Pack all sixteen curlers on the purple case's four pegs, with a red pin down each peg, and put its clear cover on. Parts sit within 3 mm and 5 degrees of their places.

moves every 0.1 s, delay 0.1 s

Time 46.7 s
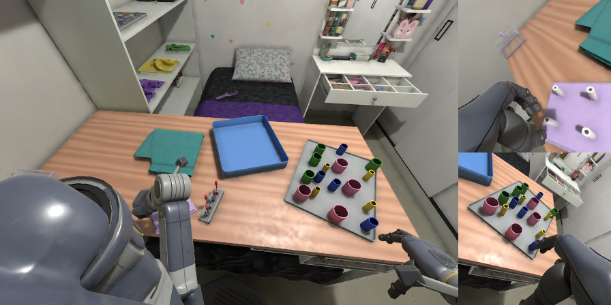C549 R595621266500600500541500591096t515488623i524605624m506606625r490540566l479539560e572633201 L443643308500600500597500477029t514475624i524431625m506431625r490460566l479461560e483627233 E524549

B504489561
B503490552
B502493539
B502496524
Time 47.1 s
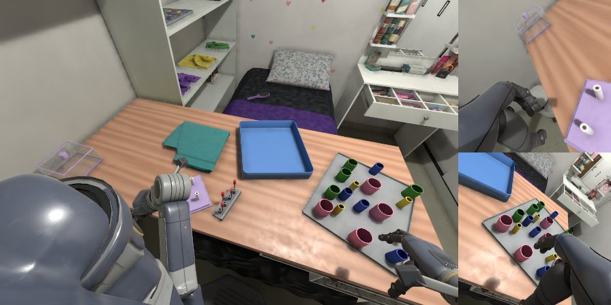C549 R595621266500600500541500591096t515488623i524605624m506606625r490540566l479539560e571632201 L443643308500600500597500477029t514475624i524431625m506431625r490460566l479461560e483627233 E524549

B501498510
L498500500 B500498510
B499496522
B498492539
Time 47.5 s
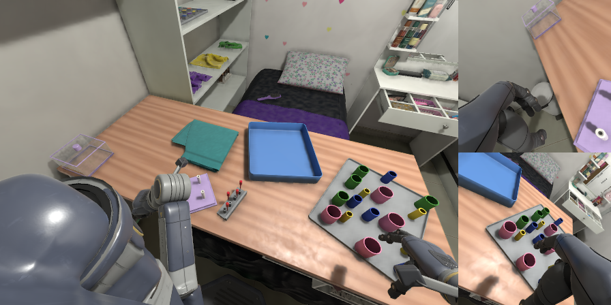C549 R595621266500600500541500591096t515488623i524605624m506606625r490540566l479539560e572632201 L443643308500600500597500477029t514475624i524431625m506431625r490460566l479461560e483627233 E524549

B498490552
B498488562
B498487568
B498486570
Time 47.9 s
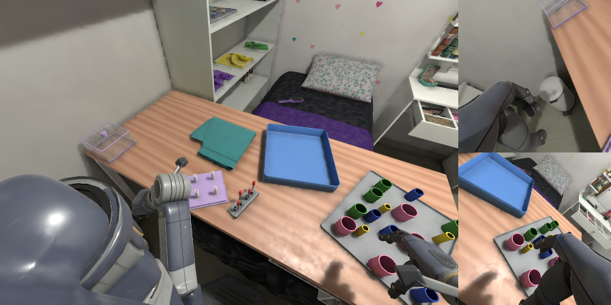C549 R595621266500600500541500591096t515488623i524605624m506606625r490540566l479539560e572633201 L443643308500600500597500477029t514475624i524431625m506431625r490460566l479461560e483627234 E524549

B499487568
B499488563
B499490555
B499492543
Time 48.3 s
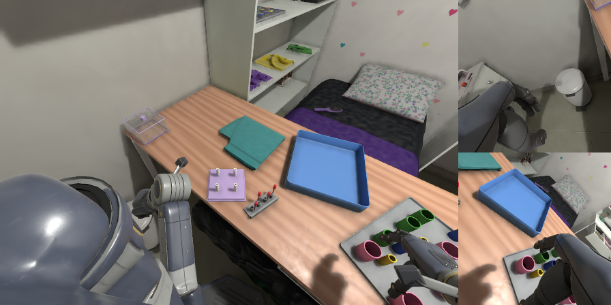C549 R595621266500600500541500591096t515488623i524605624m506606625r490540566l479539560e571633201 L443643308500600500597500477029t514475624i524431625m506431625r490460566l479461560e483627234 E524549

B499495529
B499497513
hold
hold
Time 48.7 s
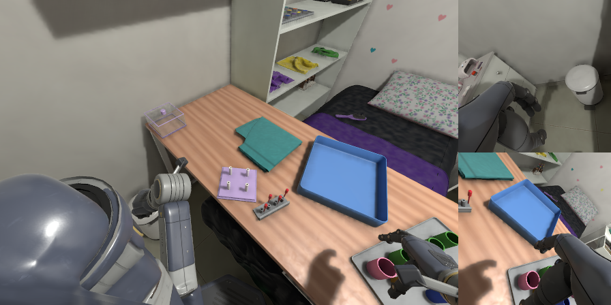C549 R595621266500600500541500591096t515488623i524605624m506606625r490540566l479539560e571633201 L443643308500600500597500477029t514475624i524431625m506431625r490460566l479461560e483627233 E524549

hold
hold
E495500
E475500
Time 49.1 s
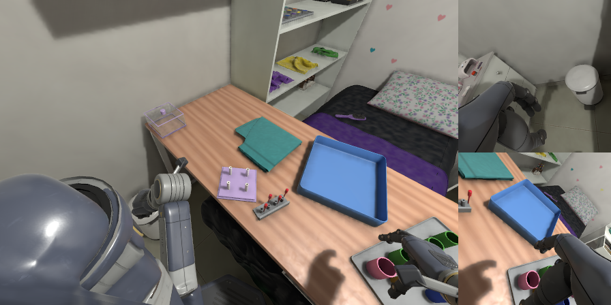C549 R595621266500600500541500591096t515488623i524605624m506606625r490540566l479539560e572633201 L443643308500600500597500477029t514475624i524431625m506431625r490460566l479461560e483627233 E524549

E444500
E410500
E384500
E371500
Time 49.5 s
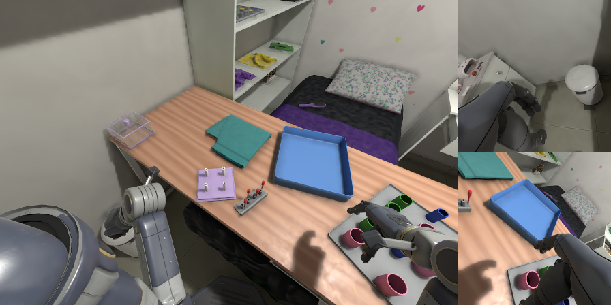C549 R582621288500600500516500599096t515488623i524605624m506606625r490540566l479539560e576633219 L424643290500600500600500502029t514475624i524431625m506431625r490460566l479461560e482627228 E509549

E374500
E392500
E423500
hold
